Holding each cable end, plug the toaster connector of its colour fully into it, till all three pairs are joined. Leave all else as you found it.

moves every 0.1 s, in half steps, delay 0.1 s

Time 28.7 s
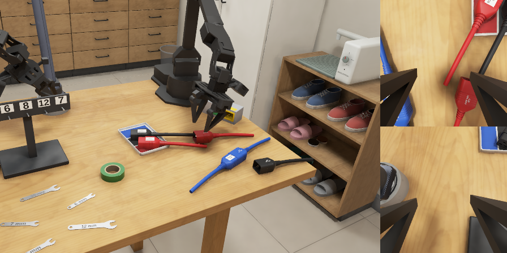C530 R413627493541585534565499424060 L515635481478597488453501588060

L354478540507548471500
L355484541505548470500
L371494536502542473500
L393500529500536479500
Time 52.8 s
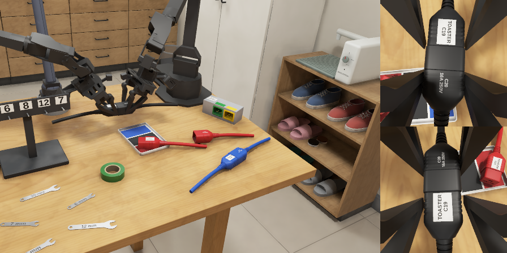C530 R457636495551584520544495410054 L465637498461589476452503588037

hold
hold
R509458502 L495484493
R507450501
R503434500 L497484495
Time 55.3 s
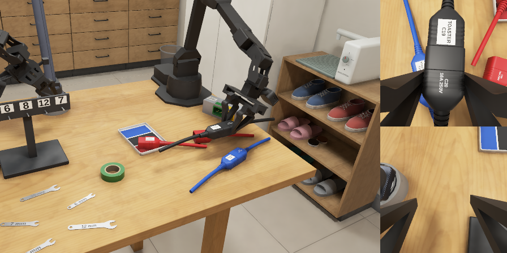C530 R413627493541584534565499424060 L546634471463590476446501584037

L618542441
L596556454495498496500
L574562464
L555554474
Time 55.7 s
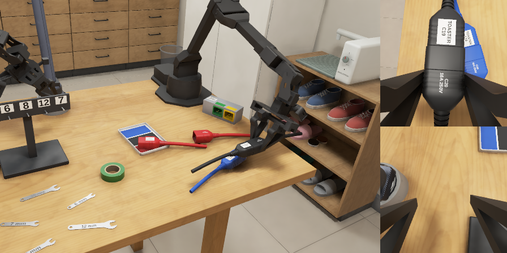C530 R413627493541584534565499424060 L563643463464590476445500583037

L538544478
L526528483
L519512485
L515498486
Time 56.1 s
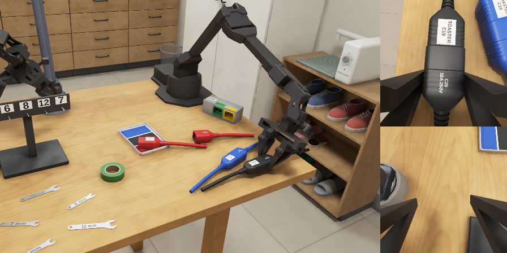C530 R413627493541584534565499424060 L567654461464590476445500583037

hold
hold
hold
L512488492495498496517
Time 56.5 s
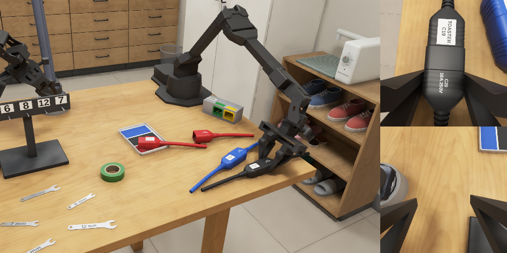C530 R413627493541584534565499424060 L568654461464590475445501584037

hold
hold
hold
hold
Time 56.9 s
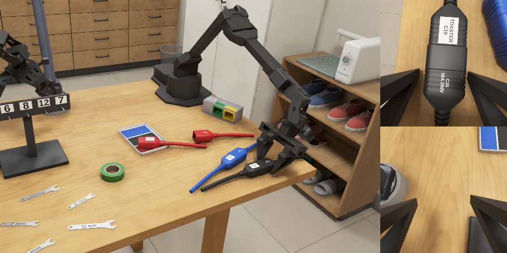C530 R413627493541584534565499424060 L568655461464590475445501583054

hold
L509478492
L509466492
L508442494
L508412494
L497386495495502493506
L479368497494506489500
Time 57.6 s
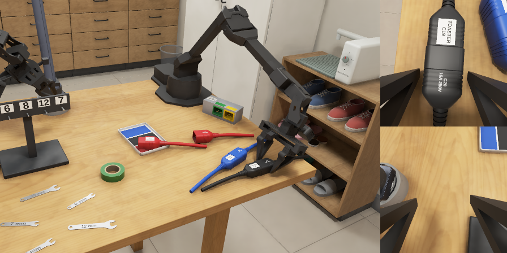C530 R413627493541584534565499424060 L568652461463590477445498583054

L444376504496512483500
L399398513499520480500
L360426524504526477500
L339446530505528476500
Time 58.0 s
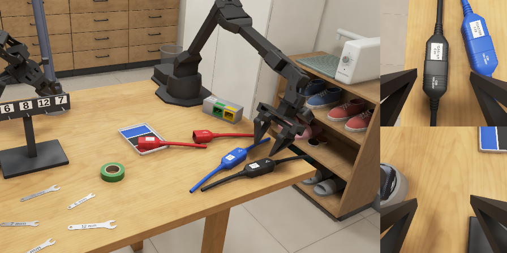C530 R413627493541584534565499424060 L559638464467592481450500587060

L334456533505530473500
L334462536505530473500
L337466538502530473500
L337468541502530473500
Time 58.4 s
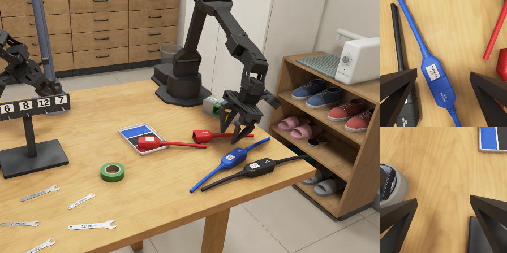C530 R413627493541584534565499424060 L533635469477597492464499593060

L340472541500530473500
L341474539500530473500
L351482537498528475500
L366492532498526477500
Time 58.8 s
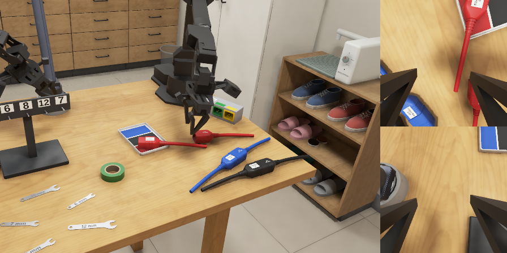C530 R413627493541584534565499424060 L507634476490599498480499598060

L394500524496520483500
L426500518495514488500
L455498509494508492500
hold
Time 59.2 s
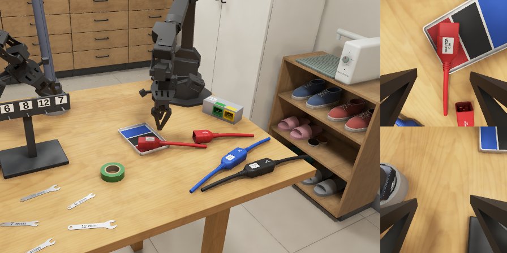C530 R413627493541584534565499424060 L490636480499600500491500600060

hold
hold
hold
L494502498497498500485
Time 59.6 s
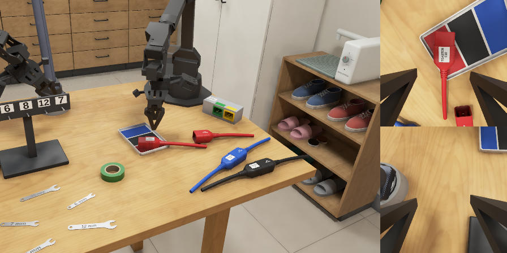C530 R413627493541584534565499424060 L489637481501600500492500600060

L491520498499496502500
L487544497499494502500
L484562497500492503500
L486564498
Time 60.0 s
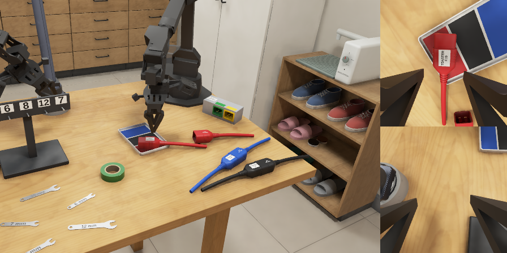C530 R413627493541584534565499424060 L488643481500600500489500599045

L489558498499496502500
L491544498
L494530498
hold
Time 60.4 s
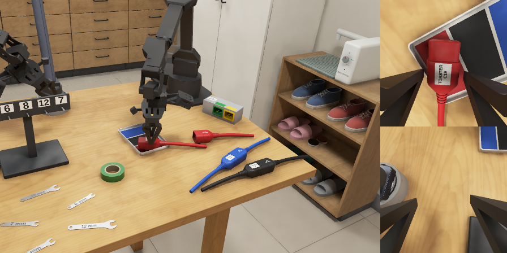C530 R413627493541584534565499424060 L487651481500600500487500599045

hold
hold
L497496497497500500460
L497496497497500500460
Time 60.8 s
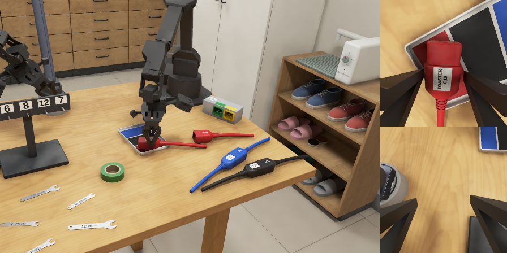C530 R413627493541584534565499424060 L487652481500600500488500599044

L497496497497500500460
L497496497497500500464
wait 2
L497484497
L497468497
L497438497
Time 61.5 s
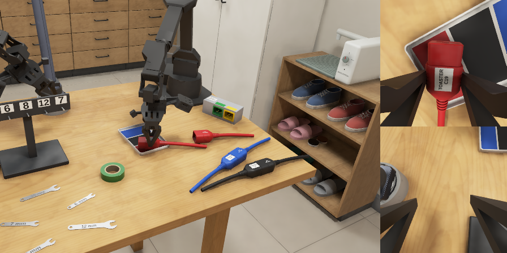C530 R413627493541584534565499424060 L487653481500600500488500599035

L494408495497502500500
L489382491493510502500
L481378494490524502500
L469396505490546502500
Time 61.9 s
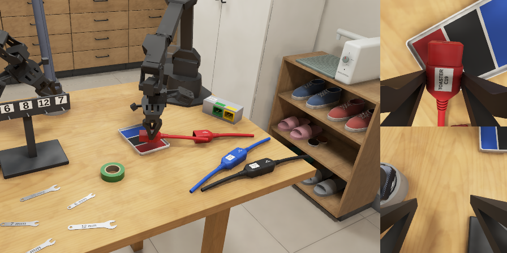C530 R413627493541584534565499424060 L487644482500600503489497599035

L457420516490566502500
L445446524490588502500
L437462530490600502500
L436472537492606503500
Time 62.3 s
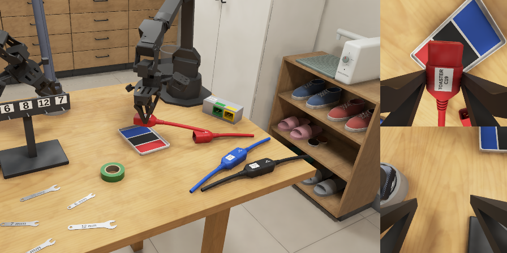C530 R413627493541584534565499424060 L481635485500600502527498596035

L437478538492606503500
L437480538492606503500
L436480540493608505500
L434482543493610505500
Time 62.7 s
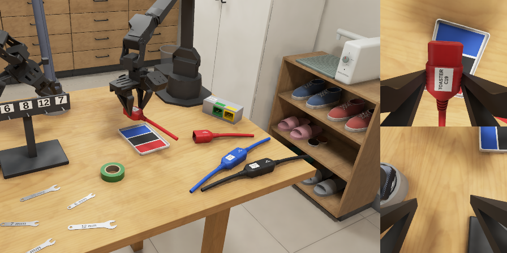C530 R413627493541584534565499424060 L472634492500600501577499564035

L434482543493612505500
L435482541493608505500
L436482540495606506500
L437488538493602508500
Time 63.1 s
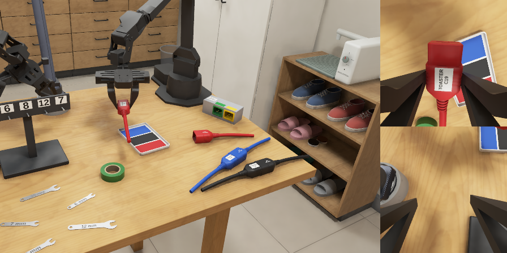C530 R413627493541584534565499424060 L462635499500600501600500507035

L440498538493600508500
L446520535493588508500
L452542530495576506500
L462566522496558505500
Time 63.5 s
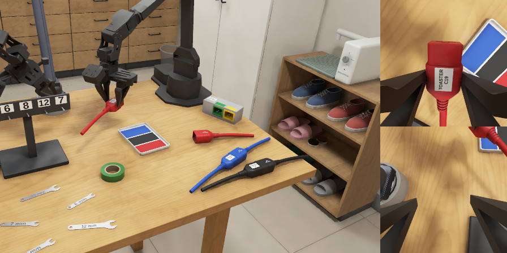C530 R413627493541584534565499424060 L453637505497600501589503454035

L471580515499544502500
L481572510499530502500
L486556507499520502500
L492536503
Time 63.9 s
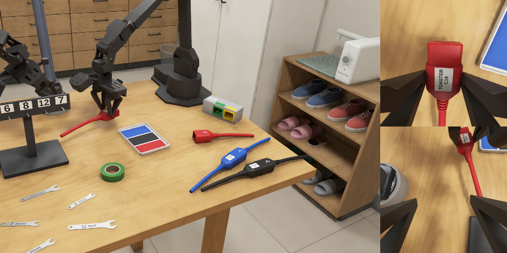C530 R413627493541584534565499424060 L449649507497600501575503434035

L493522502
hold
hold
hold
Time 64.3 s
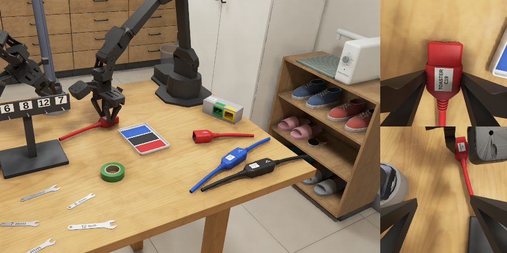C530 R413627493541584534565499424060 L449653508497600501573503432035

L494498500499502502519
hold
hold
hold
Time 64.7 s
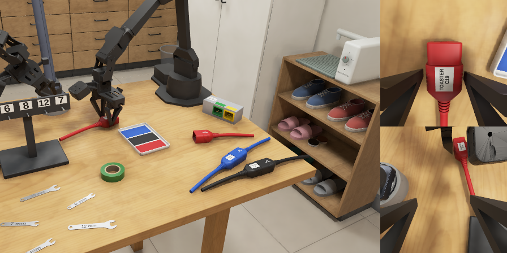C530 R413627493541584534565499424060 L449654508497600501573503432054

L496490499
L496478499
L496454499
L495422496497500503500
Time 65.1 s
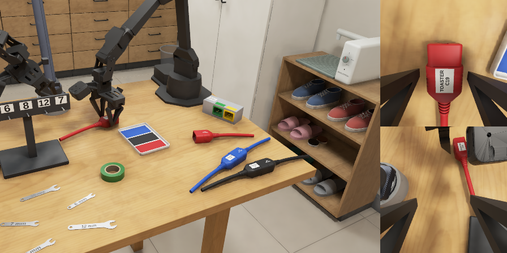C530 R413627493541584534565499424060 L450654509498600503573503432054

L499394489496492505506
L513384485497478503500
L540398482500454500500
L572422478505430497500
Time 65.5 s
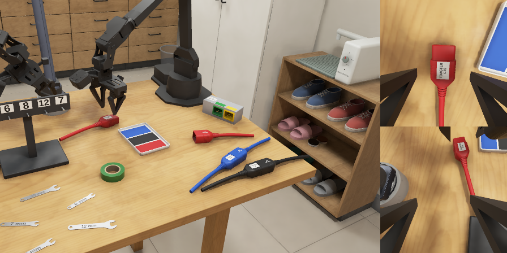C530 R413627493541584534565499424060 L452641509499600505579504439060

L595444476510410495500
L609458475515398495500
R507478501502498494500 L615466478518392497500
R514482505 L618472483521390500500
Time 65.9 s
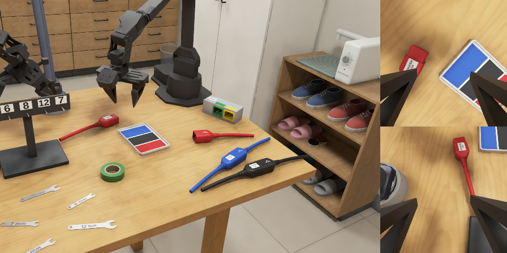C530 R413627493541584535565499424060 L468636505499599514599502488060

R533490510502498494500 L619476485520388504500
R561502521502496494500 L622476484520384507500
R587516534502494494500 L624478483519382511500
R608524544501490496500 L622478482518384516500
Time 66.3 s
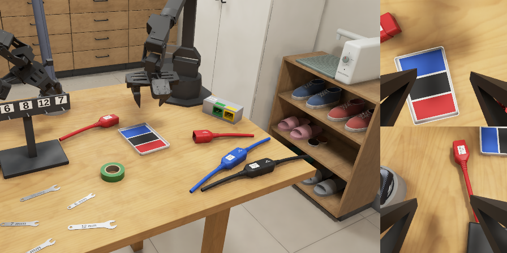C530 R419629495540584536567500425060 L487634503486596523587501550060

R620530551501488496500 L618478481515386519500
R625532558501488496500 L615476481511388520500
R620532557502488494500 L613480479507388522500
R610526553502490494500 L611488480504390522500
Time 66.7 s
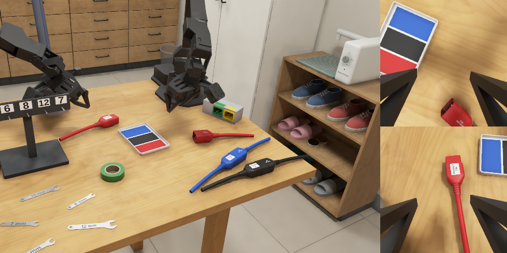C530 R437638502538585538570500429060 L506633500463592516541501591060

R592518546502490494500 L606502478502396523500
R573508537501492496500 L599522478497404521500
R553496528 L584534480497420519500
L564536484497438513500
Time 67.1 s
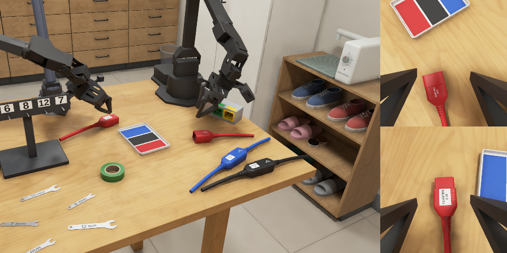C530 R448643508536585539573500432060 L522635497451587493488501599060

L540526487498460509500
L521514491498478506500
L508504494
R509476508
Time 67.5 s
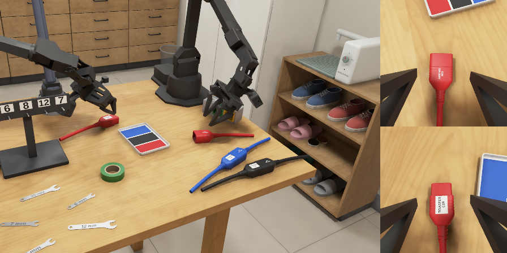C530 R450644508536585539574500433060 L527639496449585484471501596060

hold
R506484508502500494492 L500502497497498500494
R503496508501502496500 L497512495
R499512507503504497500 L492528493498498499500
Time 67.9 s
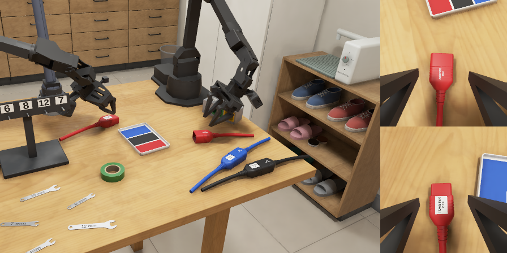C530 R450644508537584539573500432052 L527640496449584483471501596054

R492532509501504498500 L489544491
R492542509 L489554491500498500500
R495542509501502496500 L491558492
R498532509 L494550495
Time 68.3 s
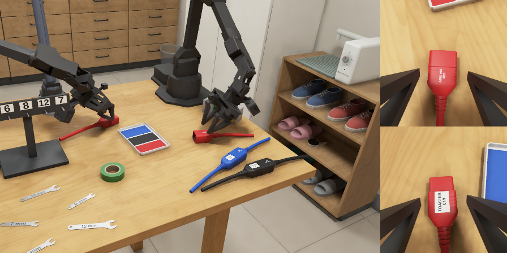C530 R449651508537585538572500431052 L526648495449585483469500595054

R502518507 L495536496
R502504507 L495520496498500499500
hold
hold
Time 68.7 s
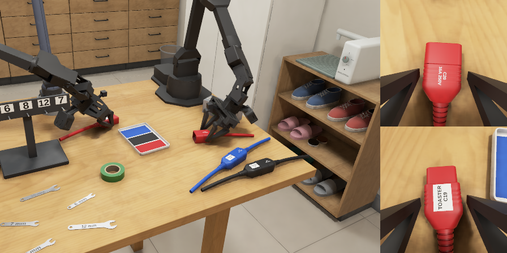C530 R448656508537584538572500430052 L526653495450585483469500595054

hold
R505488507500500497460 L497498497497500500460
R505488507500500497460 L497498497497500500460
R505486507501500498460 L497498497497502500460
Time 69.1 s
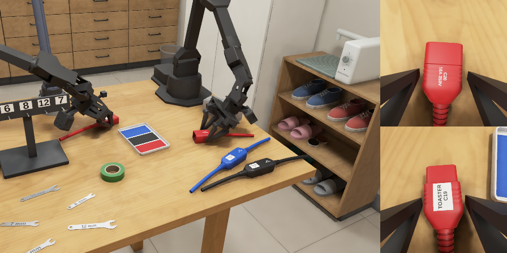C530 R448656508537585538572500430039 L526654495450585483468501595045

R505484507503500497461 L498498496498502499460
L498498496498502499462
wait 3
R512458508502498491500 L502474491496502499500
R516436509502500489500 L503448487494502498500
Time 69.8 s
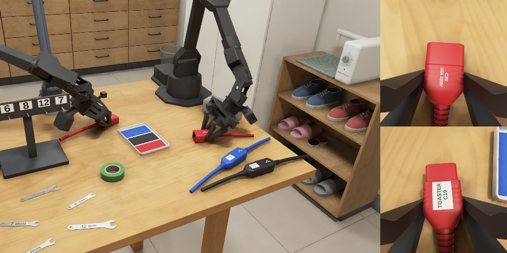C530 R448656508537585538571500430035 L526654495450585483469501595037

R517424499502504489500 L502416489
R517416486502512489500 L495392490494500495500
R523404470503522484500 L469394508495496496500
R529402454504532483500 L438410523497494497500
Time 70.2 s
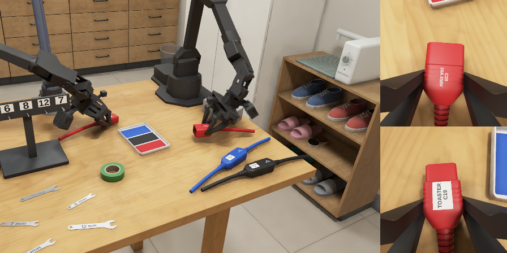C530 R448653508538585537569500428035 L525645495450585483468500595037

R535404438506540478500 L401434541495488496500
R540404429504544477500 L371460554497484495500
R544402437504540474500 L352478560495480493500
R542404455503532476500 L348490559495480493500
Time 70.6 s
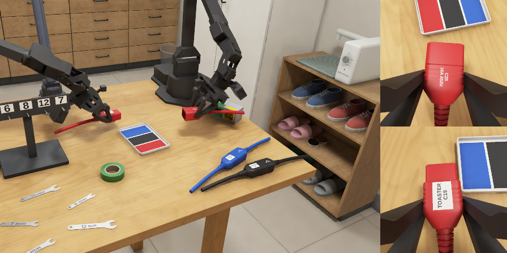C530 R452646499550582528552498415035 L510636502453586480461500592037

R534426476502518483500 L356500544495482496500
R524450497501508490500 L368510523495486496500
R522456506 L386518494
R518462510501502493500 L402522470497496497500
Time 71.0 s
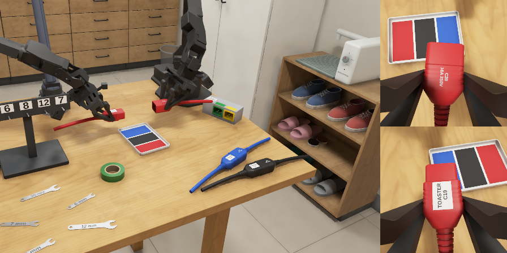C530 R455641495556580522543495410035 L488637509457587476452500588037

L422520461
L440508459
L458494463
L472488471494500500500
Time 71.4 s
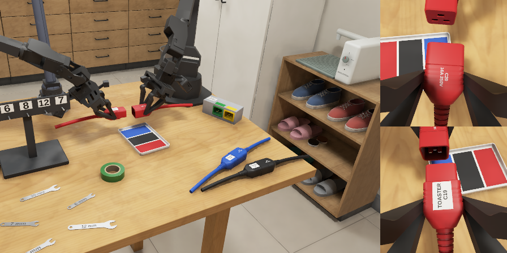C530 R456641495556580522542495409035 L476641505459588477451500587037

L483486477
hold
hold
hold
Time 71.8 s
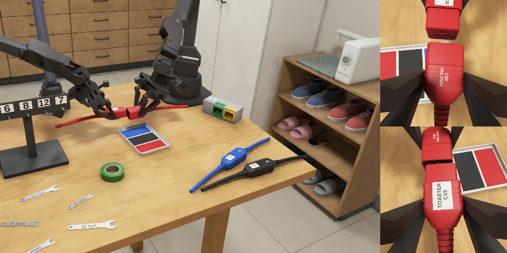C530 R456641495556580522542495409035 L474641503459588476451501587037

R509470508 L492482485493500502500
R508470507 L492476482492500503500
R505470507504500493500 L490474481
R505472507 L490472481490500505500
R505474507504502493500 L490472481
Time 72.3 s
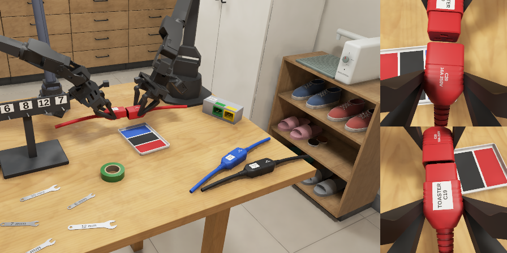C530 R456641495556580522542495409035 L473641503458588476451501587037

R503472505 L490474481
L492474482
R505470507502500494500
hold
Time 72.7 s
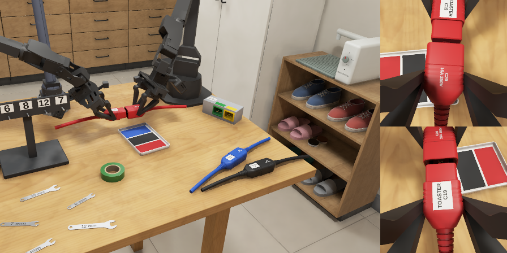C530 R456642495556580522541496409035 L473640502458587475451501587037

hold
R509462508 L493478486490502502500
R511458509504500493500 L492478485
R512454508 L489478485
R513454509 L488476487
R513454509
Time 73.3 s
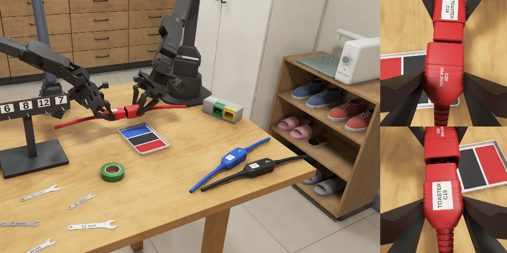C530 R456641495555580522541496409035 L472640501457587474452502588037

L489476485
R512454508502500491500 L490474484
R512454508 L490474484
R512452508 L488474484
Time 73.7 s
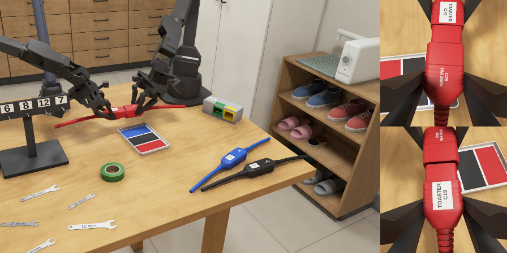C530 R456641495555580522541496409035 L471639501457587474452503588037

R513452509 L488474484
R513452509502500491500 L488474484492500503500
hold
L489476485
